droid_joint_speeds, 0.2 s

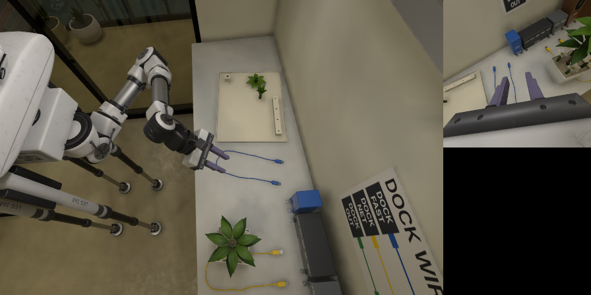R joints -60 97 63 137 107 80 -61, 686 -97 275, 70 -23 -68, -32 -95 0, 35. Torso joints 592. Base. Camera 704 -344 906, -3 43 -90, 100 -4 -5

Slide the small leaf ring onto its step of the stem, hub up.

[-0.58, -0.26, 0.07, 0.11, 0.12, -0.06, 0.21, 0.68, 0.000, 0.000, 0.000, 0.00]
